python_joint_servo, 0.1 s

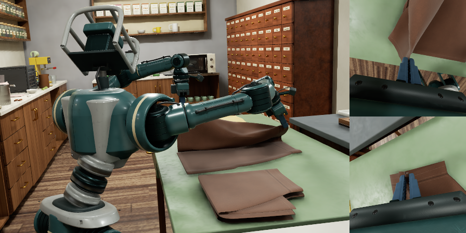R joints 104 45 -103 73 -103 65 -102, 667 -339 905, 55 -12 -83, -63 -72 -31, 9. L joints 110 13 -85 87 109 -101 34, 423 -2 976, 0 1 -100, -68 -73 -1, 3. Torso joints 241. Base. Camera -718 -997 1238, 73 66 -18, 67 -74 -6
right.servo_j([1.822, 0.780, -1.792, 1.275, -1.799, 1.136, -1.774])
right.gripper.move(0.009)
left.servo_j([1.920, 0.221, -1.479, 1.512, 1.907, -1.763, 0.591])
left.gripper.move(0.003)
torso.move(0.241)
base.move(0.000, 0.000, 0.000)

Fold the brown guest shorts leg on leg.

right.servo_j([1.810, 0.725, -1.786, 1.218, -1.795, 1.134, -1.776])
right.gripper.move(0.006)
left.servo_j([1.914, 0.245, -1.482, 1.496, 1.894, -1.774, 0.551])
left.gripper.move(0.005)
base.move(-0.009, -0.011, 0.001)
